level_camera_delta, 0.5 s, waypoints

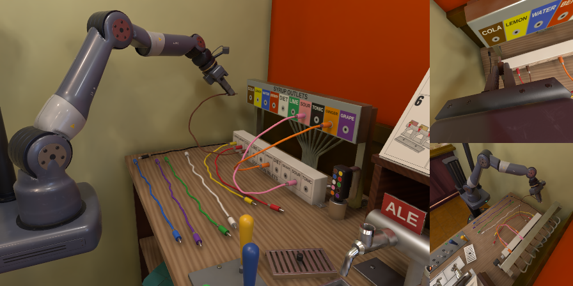R 59 194 1202, 61 76 24, 38 -1 -93, 13. Base. Camera 1335, 0 32 95, 100 0 0

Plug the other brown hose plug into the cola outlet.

R546519520501497499487 B500500500
